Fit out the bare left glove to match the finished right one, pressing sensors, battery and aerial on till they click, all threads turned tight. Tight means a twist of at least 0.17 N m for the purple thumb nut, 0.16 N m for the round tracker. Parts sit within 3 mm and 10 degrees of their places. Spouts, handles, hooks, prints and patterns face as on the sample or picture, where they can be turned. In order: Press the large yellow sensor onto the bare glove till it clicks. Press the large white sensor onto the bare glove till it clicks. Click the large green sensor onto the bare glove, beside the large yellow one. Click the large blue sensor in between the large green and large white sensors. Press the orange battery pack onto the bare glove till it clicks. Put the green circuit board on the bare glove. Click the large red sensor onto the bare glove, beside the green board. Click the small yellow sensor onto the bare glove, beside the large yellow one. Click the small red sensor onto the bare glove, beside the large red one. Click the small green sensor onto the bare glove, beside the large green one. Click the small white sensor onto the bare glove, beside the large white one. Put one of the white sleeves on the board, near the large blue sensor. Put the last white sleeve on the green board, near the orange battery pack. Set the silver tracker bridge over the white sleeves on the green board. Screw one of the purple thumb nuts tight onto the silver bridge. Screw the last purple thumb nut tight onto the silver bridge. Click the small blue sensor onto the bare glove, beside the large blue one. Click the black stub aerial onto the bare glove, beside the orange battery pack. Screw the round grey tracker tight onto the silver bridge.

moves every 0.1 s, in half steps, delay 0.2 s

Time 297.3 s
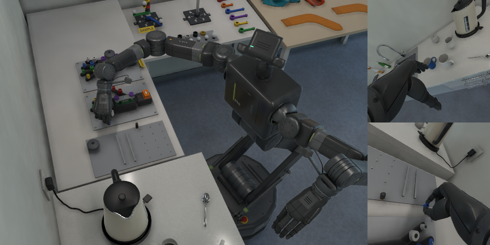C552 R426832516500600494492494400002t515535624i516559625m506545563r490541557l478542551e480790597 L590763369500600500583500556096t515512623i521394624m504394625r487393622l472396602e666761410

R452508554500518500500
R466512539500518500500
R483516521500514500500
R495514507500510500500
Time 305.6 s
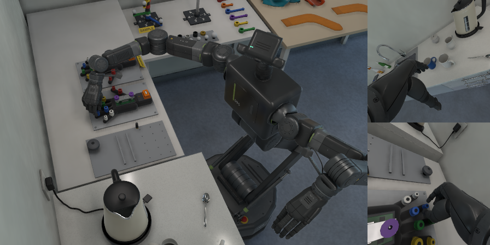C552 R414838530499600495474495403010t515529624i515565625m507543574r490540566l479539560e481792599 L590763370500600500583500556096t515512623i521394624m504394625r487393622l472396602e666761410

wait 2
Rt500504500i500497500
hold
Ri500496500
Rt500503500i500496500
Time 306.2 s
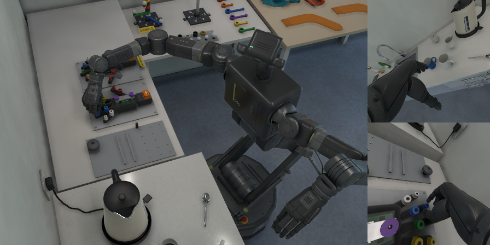C552 R414838530499600495474495404007t515531624i515563625m507543574r490540566l479539560e481792599 L590763370500600500583500556096t515512623i521394624m504394625r487393622l472396602e666761410

Rt500503500i500496500
Rt500499500i500496500
Rt500502499i500498499
Rt501507498i501494498m500500499r500500498l500500498
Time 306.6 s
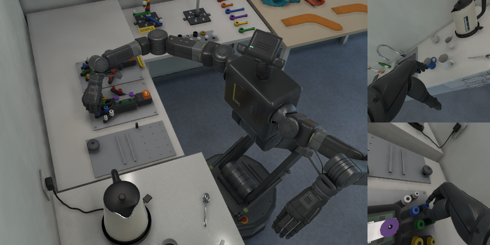C552 R414838530499600495474495404004t515533624i516559626m507543574r490540566l479539560e481792599 L590763370500600500583500556096t515512623i521394624m504394625r487393622l472396602e666761410

Rt501511497i501491497m500500497r500500497
Rt501511497i501491497r500500497l501500497
Rt501511497i502490497m500500497r500500497
R502494501m500500497r500500497l501501497
Rm500500497r500500497
R500494500m500500497r500500497l500500498
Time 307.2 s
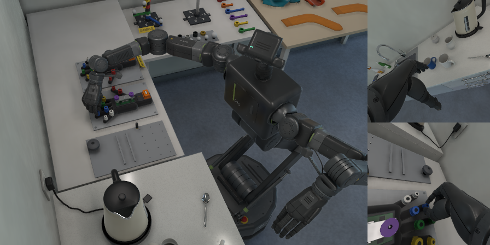C552 R414838530499600495474495404002t515535624i516558625m507544570r490540562l479539556e481792599 L590763370500600500583500556096t515512623i521394624m504394625r487393622l472396602e666761410

Rm500500497r500500497l500500498
hold
Rm500500497r500501498l500501498
hold
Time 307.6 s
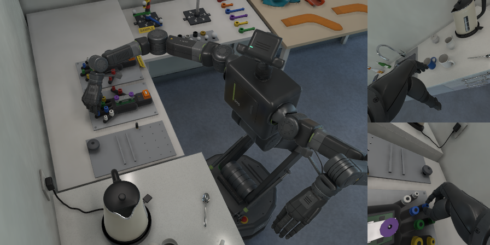C552 R413837530499600495474495404002t515535624i516558625m507544566r491540559l479540553e481792599 L590763370500600500583500556096t515512623i521394624m504394625r487393622l472396602e666761410

hold
R503498499t501505498i501495498
Rt500501500i500501500m500500501r500500501l500500501
R502498501t500499500
R502494501t500499500i500502500
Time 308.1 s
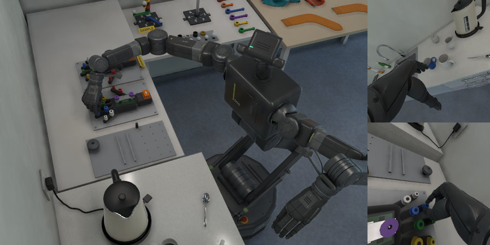C552 R414837530499600495474495404003t515533624i517559625m507544564r491541558l479541552e481792599 L590763370500600500583500556096t515512623i521394624m504394625r487393622l472396602e666761410

R502484501t500498500i499502500
R507472498502498501500t500498500i499503500
R531464492t500496500i499505500m500499503r500500502l500500502
R560464482502496501500m500500505r500498503
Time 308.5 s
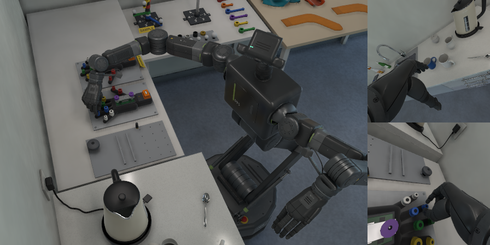C552 R414835529499600495475495403007t515531624i516561625m507544565r491541558l478541553e481791599 L590763370500600500583500556096t515512623i521394624m504394625r487393622l472396602e666761410

R591474475500496500500r500498503l501498503e525482548
R606486469500496500500m499500502r500499503l501498503
R613496466501496498500m499500502l500498503
R614500464501494498500m500500502r500500502l500500502
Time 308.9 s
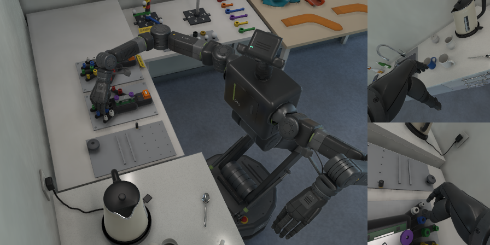C552 R429829525498600496477495403012t515528624i515565625m507544570r491539562l479539556e485788607 L590763370500600500583500556096t515512623i521394624m504394625r487393622l472396602e666761410

R609504466m500500502
R599508471501496498500m500500502r499501501l500500501
R579518477501496498500m500500502r499501501l500500501
R558526483500494500500m500500502r500501501l500500501
